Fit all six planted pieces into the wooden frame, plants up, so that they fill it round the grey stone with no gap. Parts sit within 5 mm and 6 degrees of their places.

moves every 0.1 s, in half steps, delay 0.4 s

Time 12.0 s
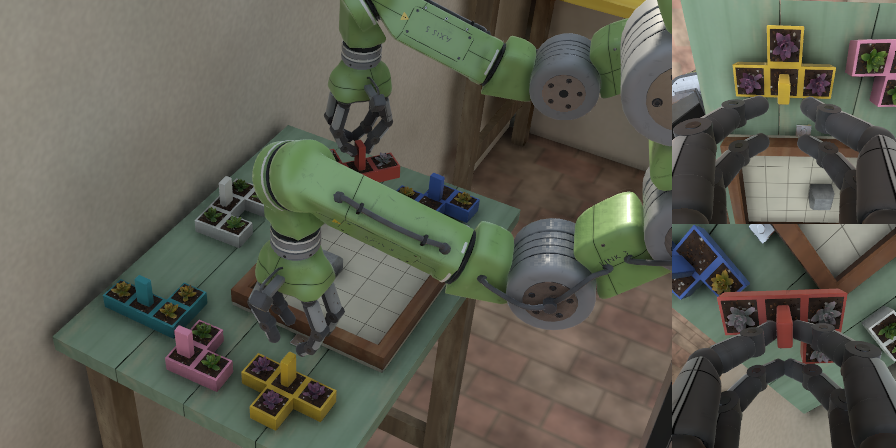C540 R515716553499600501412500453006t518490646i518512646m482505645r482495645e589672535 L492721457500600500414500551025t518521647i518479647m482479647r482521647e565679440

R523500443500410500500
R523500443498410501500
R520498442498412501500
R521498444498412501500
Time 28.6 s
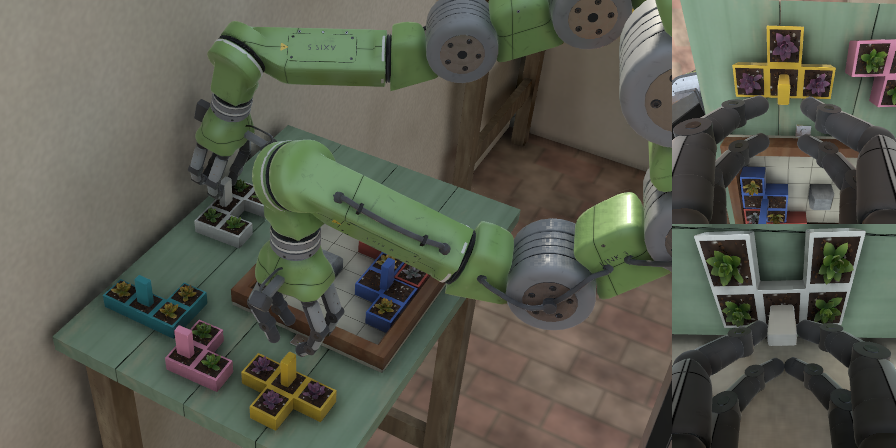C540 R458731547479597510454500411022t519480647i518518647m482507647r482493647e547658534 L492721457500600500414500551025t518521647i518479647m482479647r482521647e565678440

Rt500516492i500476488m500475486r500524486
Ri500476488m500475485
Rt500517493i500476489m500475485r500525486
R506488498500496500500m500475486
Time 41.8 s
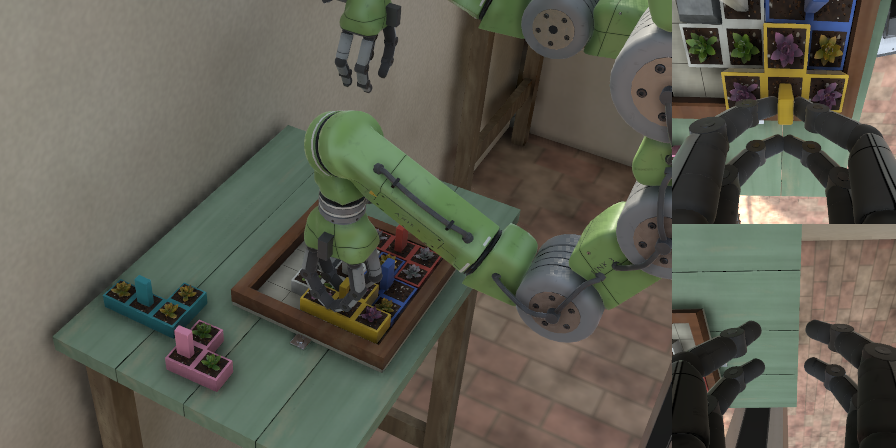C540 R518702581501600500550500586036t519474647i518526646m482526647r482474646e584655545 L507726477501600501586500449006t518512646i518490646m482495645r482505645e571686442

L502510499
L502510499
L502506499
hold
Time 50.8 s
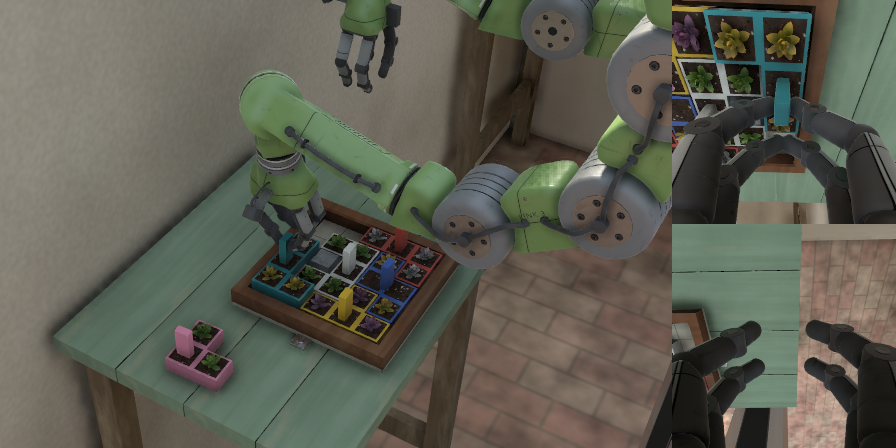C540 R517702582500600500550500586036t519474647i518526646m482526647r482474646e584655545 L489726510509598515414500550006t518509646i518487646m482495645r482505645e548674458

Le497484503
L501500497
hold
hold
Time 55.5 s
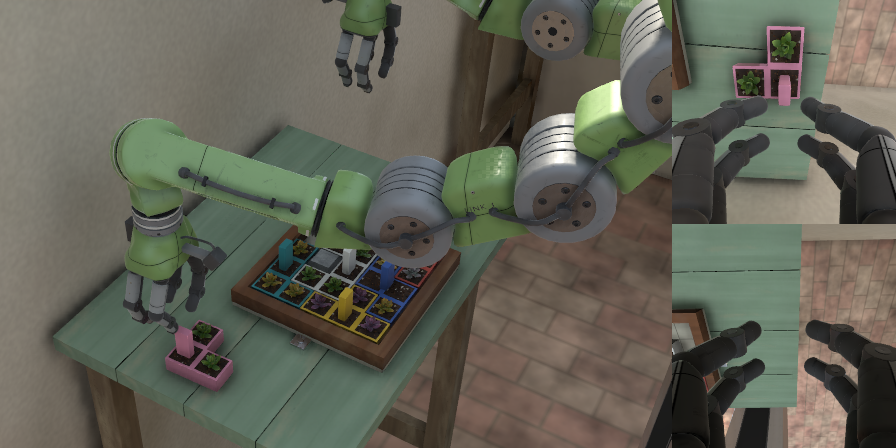C540 R517702581500600500550500586036t519474647i518526646m482526647r482474646e584655545 L451722466501600499453500412026t518521647i518479646m482480646r482521646e526664449

L502522499t500495500i500504500m500505500r500495500
Lt500495500i500505500m500505500r500495500
Lt500501500m500505500r500495500
L504498501t500501500i500499500m500505500r500495500
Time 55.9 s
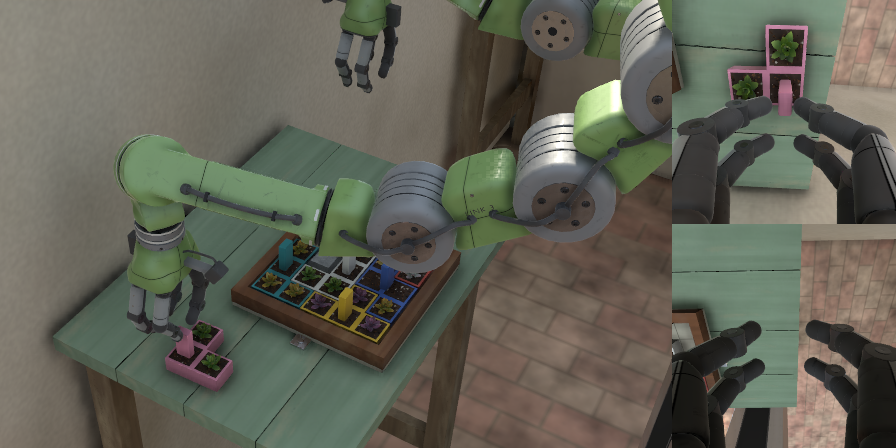C540 R517702581500600500550500586036t519474647i518526646m482526647r482474646e584655545 L451729466501600500453501412014t518514647i518484646m482485647r482516646e526666448

Li500500499m500505500r500495500
Lm500504500r500495500
Lt500496498i500506498m500504498r500496498
Lt500489495i500516494m500513493r500487493
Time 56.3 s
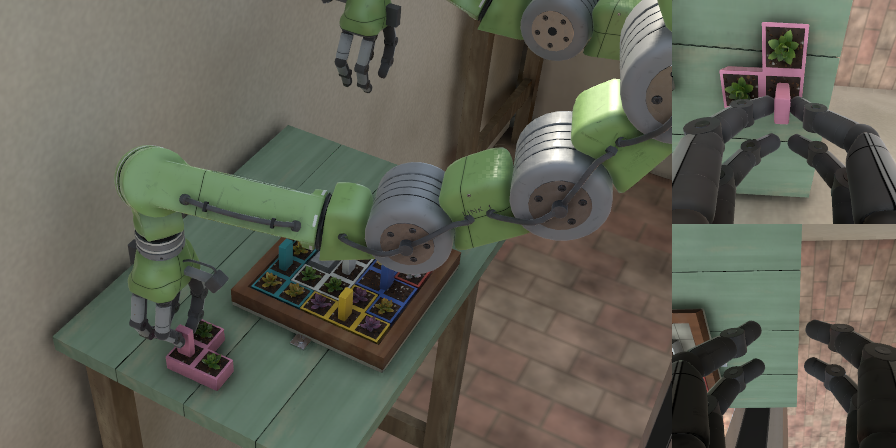C540 R517702581500600500550500586036t519474647i518526646m482526647r482474646e584655545 L451731466500600500454501411010t518512647i518486647m482491647r482510647e526666448

Lt500484492i500524489m500522487r500479488
Lt500482492i500525488m500523487r500477487
Lt500483492
L504496501500502500500r500478488
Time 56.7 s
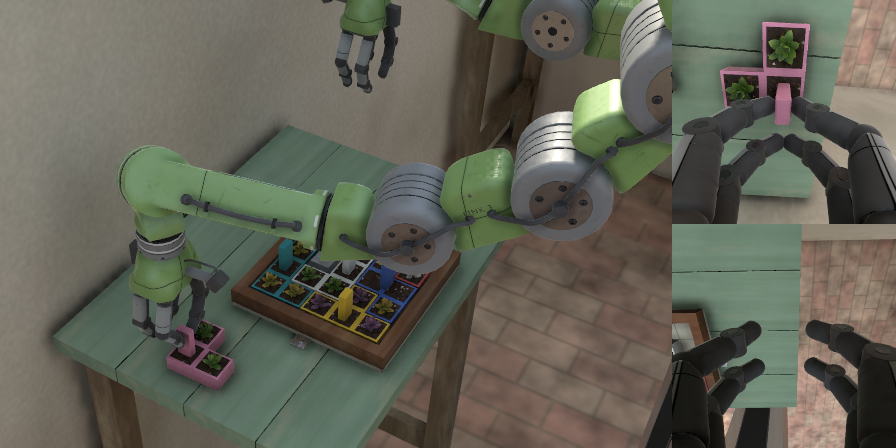C540 R517702581500600500550500586036t519474647i518526646m482526647r482474646e584655545 L451731466500600500454501411008t518511646i518487646m482494646r482507646e526667448

L510482509500508500500
L521462523500516500500
L540432548500532500500
L561408572500548500500
L575404593500560500500
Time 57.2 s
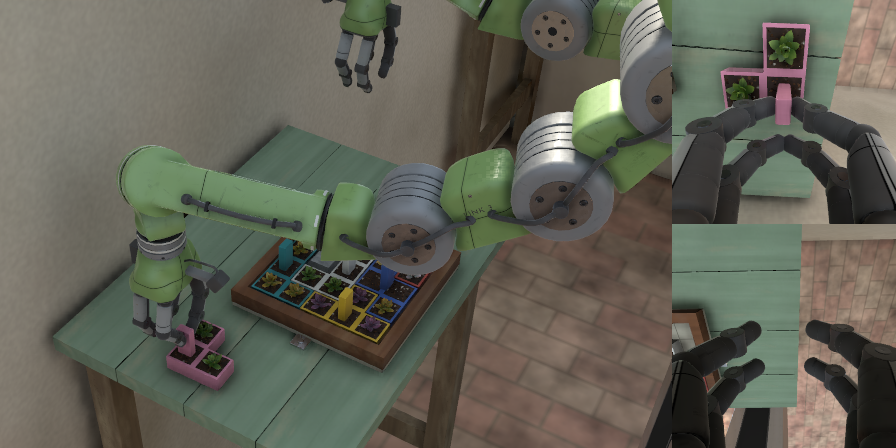C540 R517702581501600500550500586036t519474647i518526646m482526647r482474646e584655545 L451730467500600500451501413006t518510646i518488646m482495646r482506645e527667449

L581418599499564498500
L580450601499566496500
L580478601499568496500
L580496601499568496500
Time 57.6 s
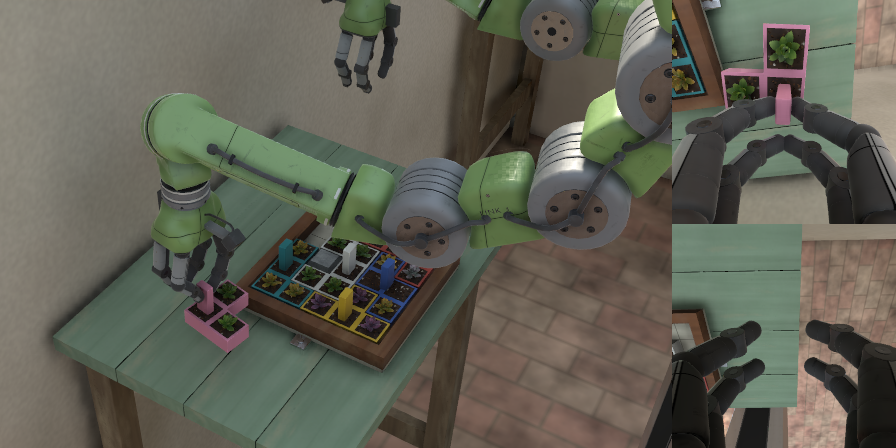C540 R517702581501600500550500586036t519474647i518526646m482526647r482474646e584655545 L462714481499600501427500431006t518510646i518488646m482495646r482506645e534666454

L579498600499566498500
L581500599499566498500
L581498599499566498500
L581498599502566499500
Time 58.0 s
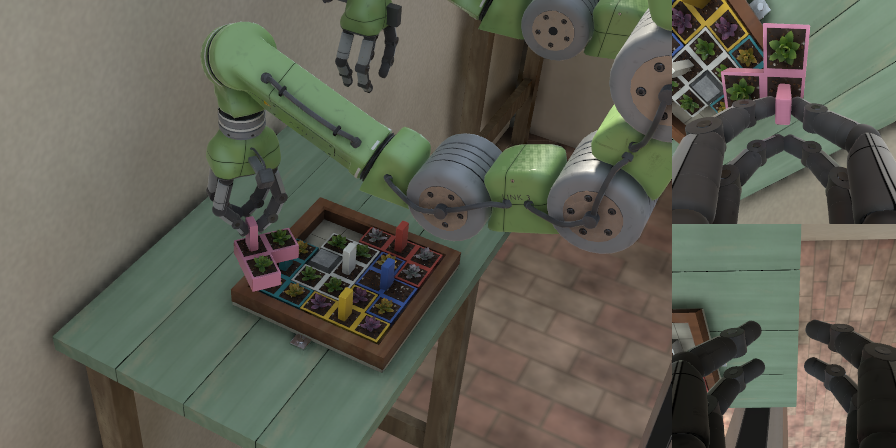C540 R517702582501600500550500586036t519474647i518526646m482526647r482474646e584655545 L478708502501600499404500473006t518510646i518488646m482495646r482506645e541664462

L577500594502562499500
L566514579500552500500
L551530561500542500500
L529546534502526499500
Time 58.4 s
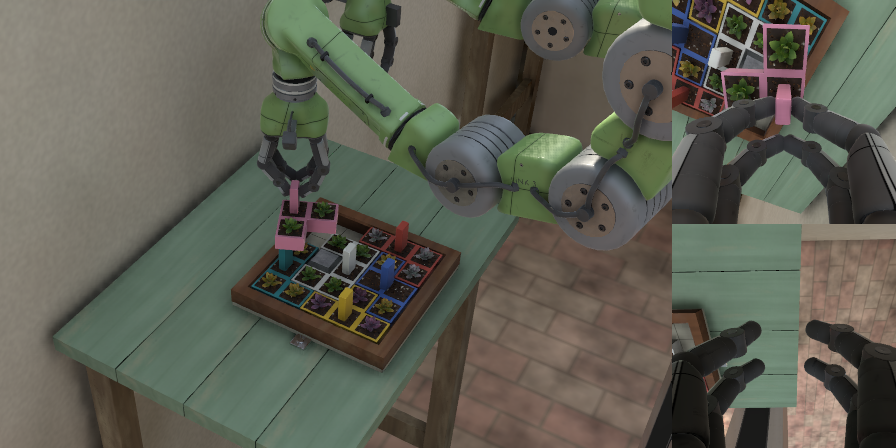C540 R518702582501600500550500586036t519474647i518526646m482526647r482474646e584655545 L495708523500600498402501521006t518510646i518488646m482495646r482506645e548663471

L513556512502510499500
L504548499
L501530496
L499512496
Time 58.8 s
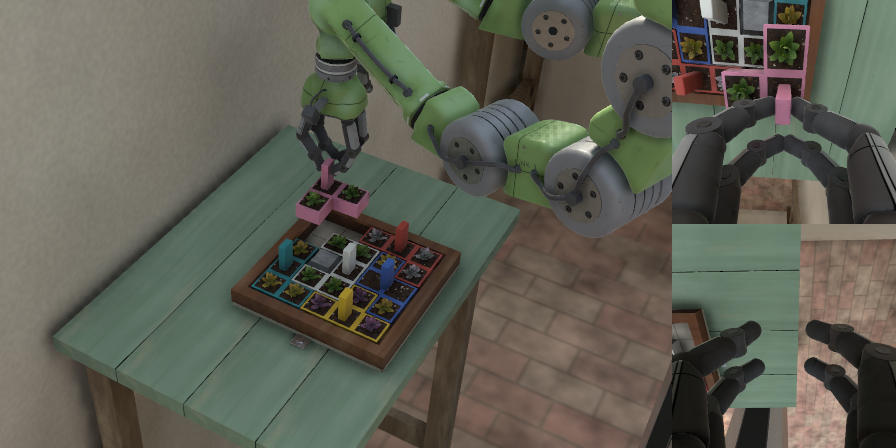C540 R518702582500600500550500586036t519474647i518526646m482526647r482474646e584655545 L505714537500600497413501550006t518510646i518488646m482495646r482506645e551663477

hold
hold
L501498497
hold
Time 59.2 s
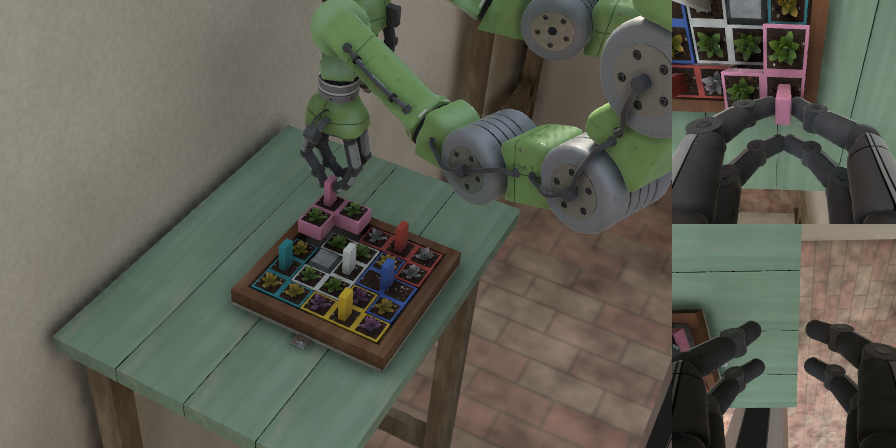C540 R517702582500600500550500586036t519474647i518526646m482526647r482474646e584655545 L506721537500600498413501550006t518510646i518488646m482495646r482506645e552666477

hold
L501498496
L500498494
hold
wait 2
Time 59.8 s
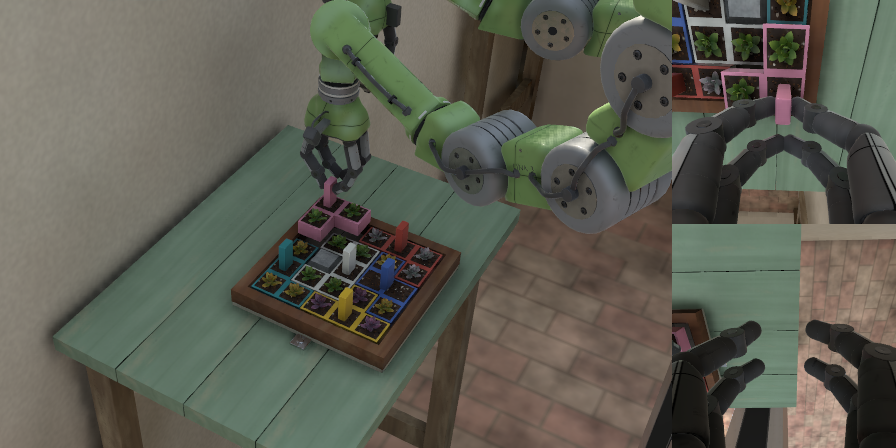C540 R518702582500600500550500586036t519474647i518526646m482526647r482474646e584655545 L506721537500600498413501550006t518510646i518488646m482495646r482506645e552666477

L502500499
L502502499500502500500
L502506499
L501508497
L501510497
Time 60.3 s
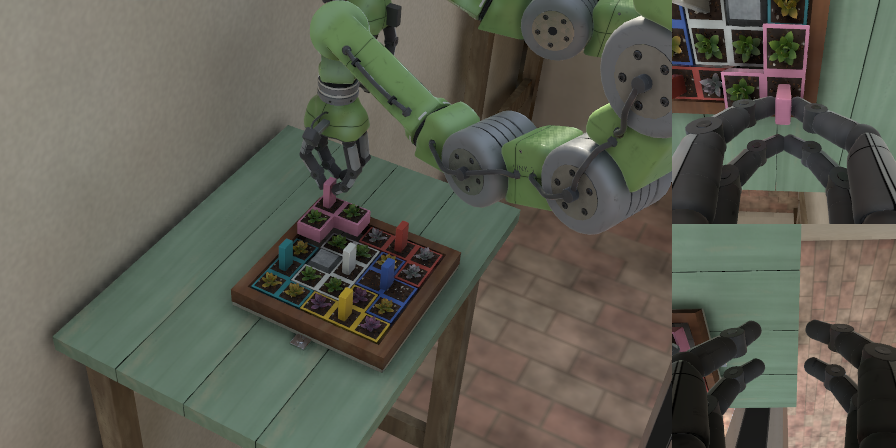C540 R518702582500600500550500586036t519474647i518526646m482526647r482474646e584655545 L505722537500600498413501550006t518510646i518488646m482495646r482506645e552666477

L501510497
L503510497
L503510497
L501508497
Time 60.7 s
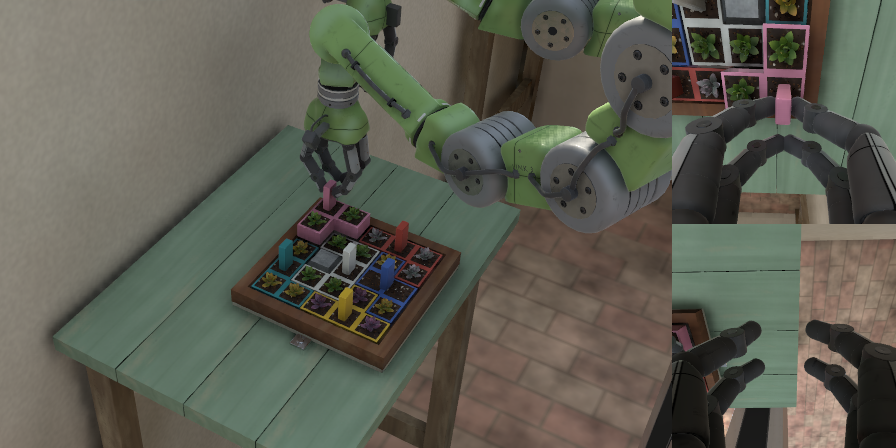C540 R518702582500600500550500586036t519474647i518526646m482526647r482474646e584655545 L505724537500600498414501551006t518510646i518488646m482495646r482506645e552667477

L501508497
L501510497
L501512497
L501510497
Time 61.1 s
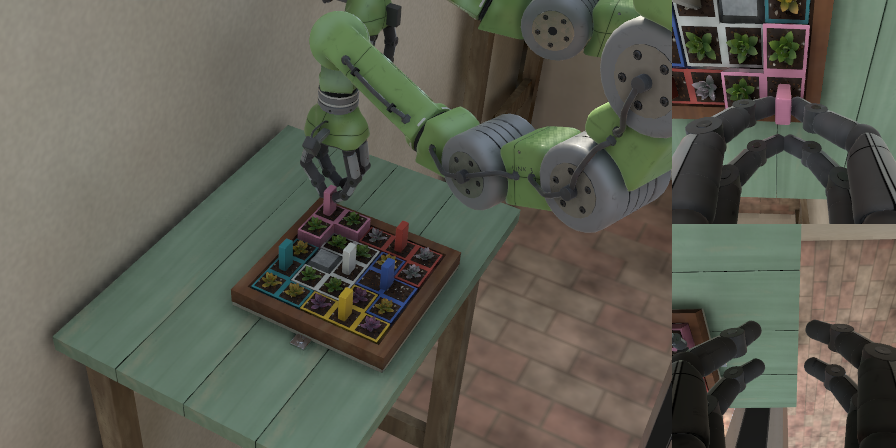C540 R518702582500600500550500586036t519474647i518526646m482526647r482474646e584655545 L506726537500600498414501551006t518510646i518488646m482495646r482506645e552668477

L501508497
L501506497
hold
hold
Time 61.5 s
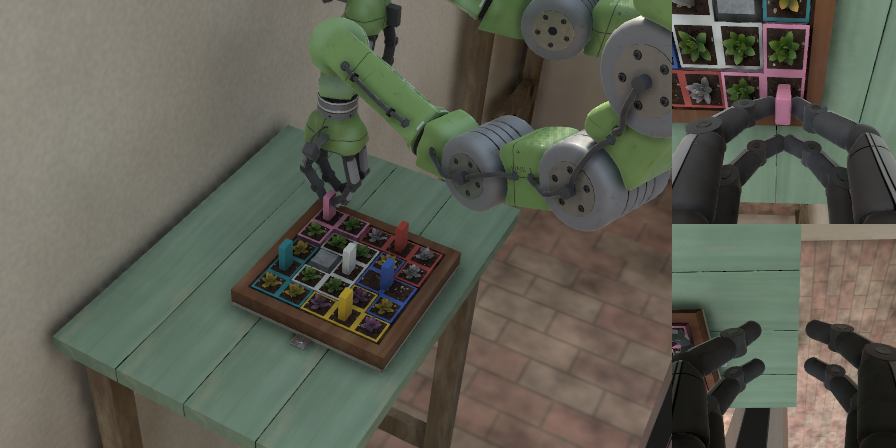C540 R518702582500600500550500586036t519474647i518526646m482526647r482474646e584655545 L506729537500600498414501551006t518510646i518488646m482495646r482506645e552668476

hold
Lt500488495i500519491m500517491r500483491
Lt500496499i500507498m500506498r500494498
L501496497t500501500i500499500m500499500r500501500
Lt500501500m500499500r500501500
Lt500502499i500498499m500498499r500502499
L500496494t500502499i500498499m500498499r500502499
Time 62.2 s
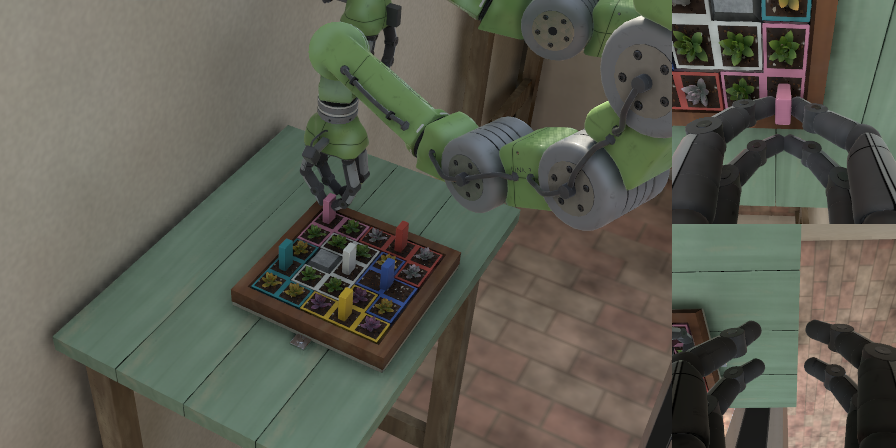C540 R518702582500600500550500586036t519474647i518526646m482526647r482474646e584655545 L506730537500600498414501551006t518510646i518488646m482495646r482506646e552669476

L497484484t500505500i500494500m500493500r500507500
L491464467t500511501i500489501m500485501r500514501
L478434436501500497500t500514501i500486501m500481501r500518501
L463408407i500490500
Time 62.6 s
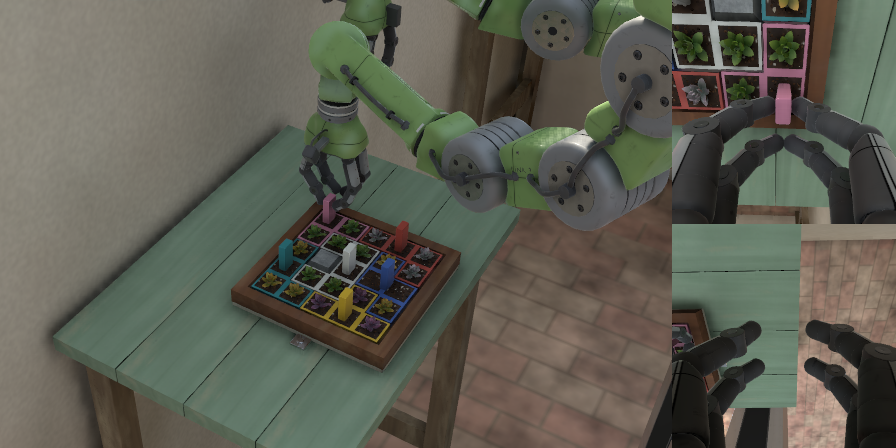C540 R518702582500600500550500586036t519474647i518526646m482526647r482474646e584655545 L505729537500600498414501551012t518513646i518485646m482493646r482508645e552668476

L454398387i500495500m500491500
L451404377500500500500
L450434375
L452464375r500501500
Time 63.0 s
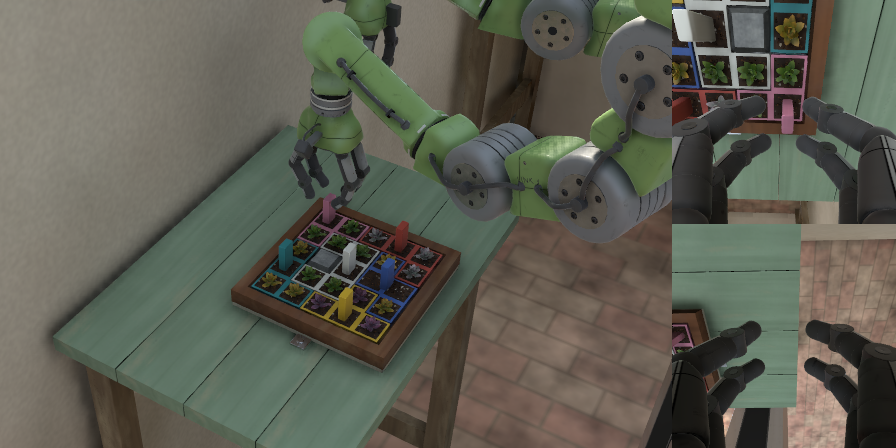C540 R518702582500600500550500586036t519474647i518526646m482526647r482474646e584655545 L501717525501600499414501551037t518526647i518473647m482476647r482524646e552667469

L452488375
L451496377499500498500
L454500380
L459500394
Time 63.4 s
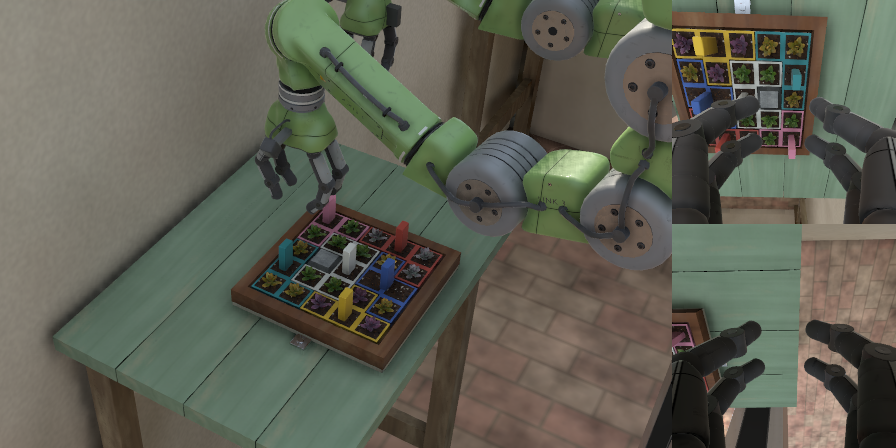C540 R518702581500600500550500586036t519474647i518526646m482526647r482474646e584655545 L490703500500600500414500551041t518528647i518472647m482472646r482527646e551662458

L471500423
L484498453
L495500479
Le506482498
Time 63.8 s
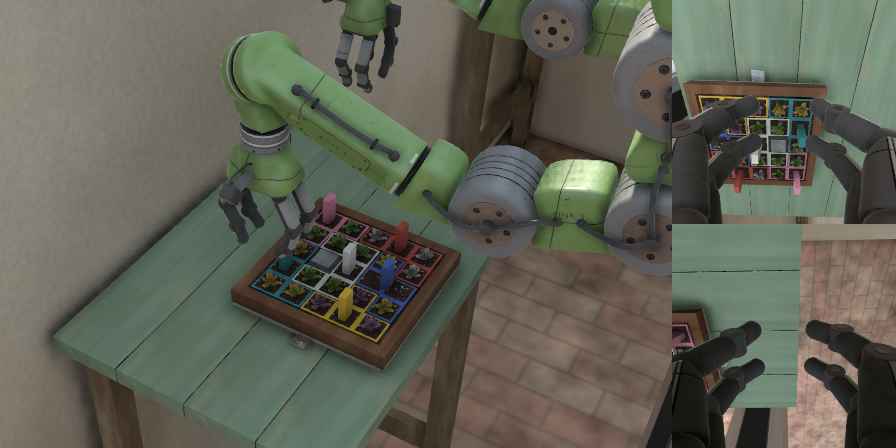C540 R517702581500600500550500586036t519474647i518526646m482526647r482474646e584655545 L481702476501600501414501551041t518528647i518472647m482472646r482528646e549661449

hold
L503498501501500502500
hold
L502498499
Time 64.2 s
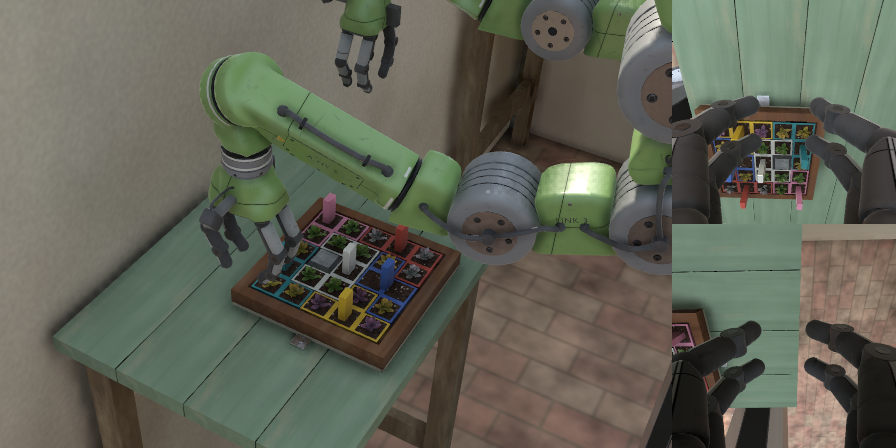C540 R517702581500600500550500586036t519474647i518526646m482526647r482474646e584655545 L478703470501600500414501551041t518528647i518472647m482472646r482528646e548660447

hold
hold
L503498501
hold
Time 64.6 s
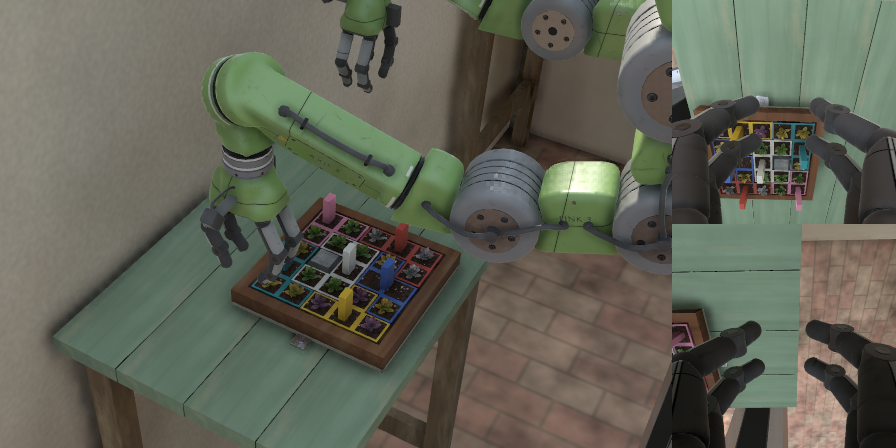C540 R517702581500600500550500586036t519474647i518526646m482526647r482474646e584655545 L478702470501600500414500550041t518528647i518472647m482472646r482528646e549660447

L504498501
Le499490503
hold
hold
hold
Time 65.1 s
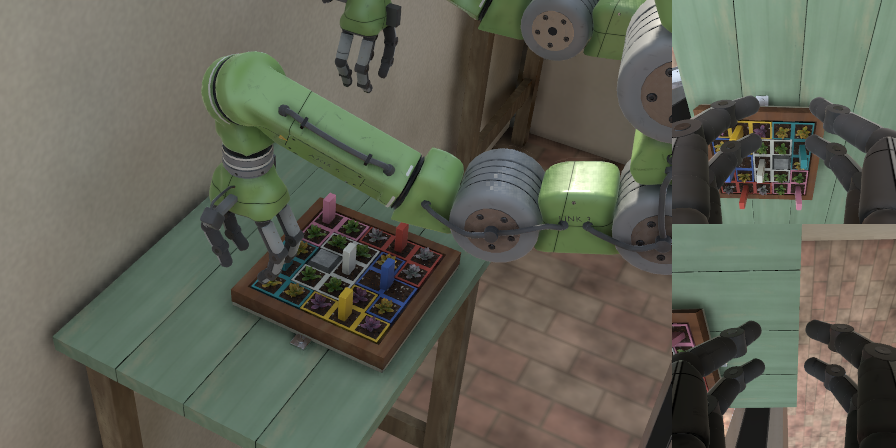C540 R517702581500600500550500586036t519474647i518526646m482526647r482474646e584655545 L478702470501600500414500551041t518528647i518472647m482472646r482528646e549660447

hold
hold
hold
hold
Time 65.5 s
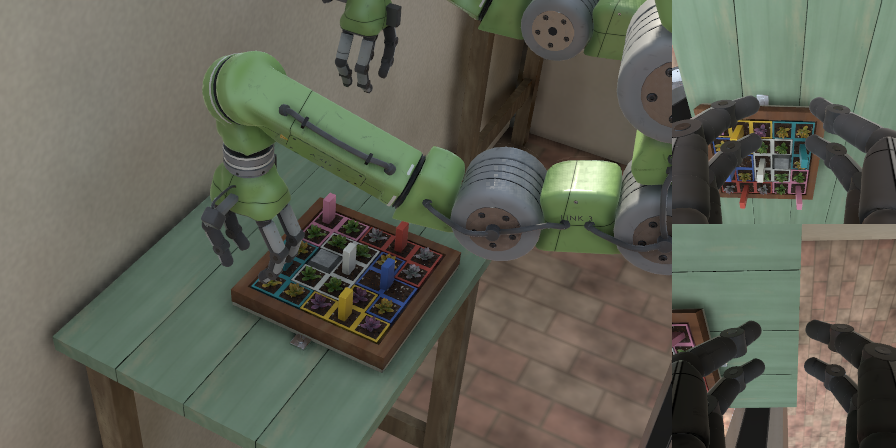C540 R517702581500600500550500586036t519474647i518526646m482526647r482474646e584655545 L478702471501600500414501551041t518528647i518472647m482472646r482528646e549659447

hold
hold
hold
hold
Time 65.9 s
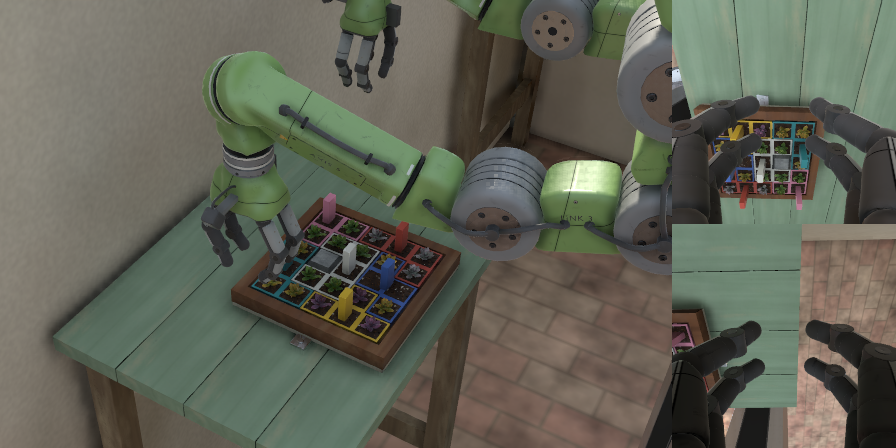C540 R517702581500600500550500586036t519474647i518526646m482526647r482474646e584655545 L478702471501600500414501551041t518528647i518472647m482472646r482528646e549659447

hold
hold
hold
hold
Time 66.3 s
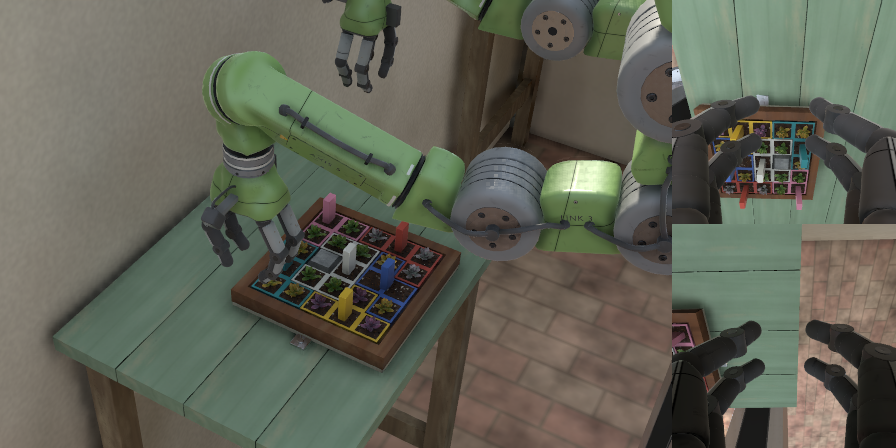C540 R517702581500600500550500586036t519474647i518526646m482526647r482474646e584655545 L478702471501600500414500551041t518528647i518472647m482472646r482528646e549659447

done
